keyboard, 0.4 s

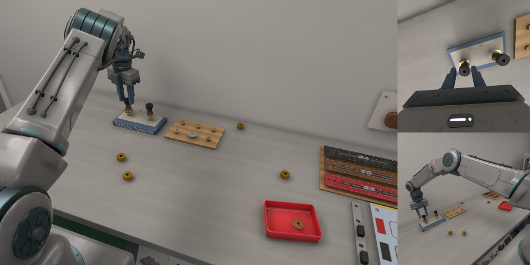R -251 519 920, 0 100 -1, 85 0 -52, 36. Base. Camera 1435, 2 58 81, 100 -3 0

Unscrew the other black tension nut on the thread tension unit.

> d1 r1 e45
